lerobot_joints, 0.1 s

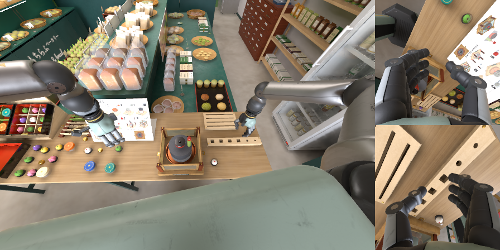R joints 88 60 -122 91 -60 -1 -94, 465 -435 117, -6 -2 -100, -82 -57 6, 41, tips 0 -30 145, 23 28 147, 0 29 147, -23 28 147. L joints 116 50 -121 122 -72 9 -1, 446 250 308, -1 0 -100, 94 34 -1, 31, tips 0 25 145, 23 -24 146, 0 -24 146, -23 -23 146. Torso joints 932. Base. Camera 124 -15 805, 54 -11 -83, -19 -98 0
{"right_j1.pos": 88.3, "right_j2.pos": 60.4, "right_j3.pos": -121.9, "right_j4.pos": 91.1, "right_j5.pos": -59.9, "right_j6.pos": -0.8, "right_j7.pos": -94.0, "right_grip.pos": 33, "right_thumb_x.pos": 0.0, "right_thumb_y.pos": -30.0, "right_thumb_z.pos": 145.1, "right_index_x.pos": 23.0, "right_index_y.pos": 28.4, "right_index_z.pos": 146.6, "right_middle_x.pos": 0.0, "right_middle_y.pos": 28.9, "right_middle_z.pos": 147.0, "right_ring_x.pos": -23.0, "right_ring_y.pos": 28.3, "right_ring_z.pos": 146.8, "left_j1.pos": 115.8, "left_j2.pos": 49.5, "left_j3.pos": -120.9, "left_j4.pos": 122.1, "left_j5.pos": -72.1, "left_j6.pos": 8.7, "left_j7.pos": -0.6, "left_grip.pos": 25, "left_thumb_x.pos": 0.0, "left_thumb_y.pos": 25.0, "left_thumb_z.pos": 144.9, "left_index_x.pos": 23.0, "left_index_y.pos": -23.6, "left_index_z.pos": 146.4, "left_middle_x.pos": 0.0, "left_middle_y.pos": -23.8, "left_middle_z.pos": 146.4, "left_ring_x.pos": -23.0, "left_ring_y.pos": -23.4, "left_ring_z.pos": 146.3, "t1.pos": 931.5, "forward.pos": 0.0, "left.pos": 0.0, "turn_left.pos": 0.0}

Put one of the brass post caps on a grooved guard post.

{"right_j1.pos": 86.7, "right_j2.pos": 58.4, "right_j3.pos": -124.2, "right_j4.pos": 80.3, "right_j5.pos": -56.2, "right_j6.pos": 3.7, "right_j7.pos": -107.1, "right_grip.pos": 33, "right_thumb_x.pos": 0.0, "right_thumb_y.pos": -30.0, "right_thumb_z.pos": 145.0, "right_index_x.pos": 23.0, "right_index_y.pos": 27.9, "right_index_z.pos": 146.6, "right_middle_x.pos": 0.0, "right_middle_y.pos": 29.0, "right_middle_z.pos": 147.0, "right_ring_x.pos": -23.0, "right_ring_y.pos": 27.8, "right_ring_z.pos": 146.7, "left_j1.pos": 115.7, "left_j2.pos": 49.5, "left_j3.pos": -121.0, "left_j4.pos": 122.0, "left_j5.pos": -72.0, "left_j6.pos": 8.6, "left_j7.pos": -0.6, "left_grip.pos": 25, "left_thumb_x.pos": 0.0, "left_thumb_y.pos": 25.2, "left_thumb_z.pos": 144.9, "left_index_x.pos": 23.0, "left_index_y.pos": -23.7, "left_index_z.pos": 146.3, "left_middle_x.pos": 0.0, "left_middle_y.pos": -23.9, "left_middle_z.pos": 146.3, "left_ring_x.pos": -23.0, "left_ring_y.pos": -22.8, "left_ring_z.pos": 146.6, "t1.pos": 932.1, "forward.pos": 0.1, "left.pos": 0.0, "turn_left.pos": 0.0}
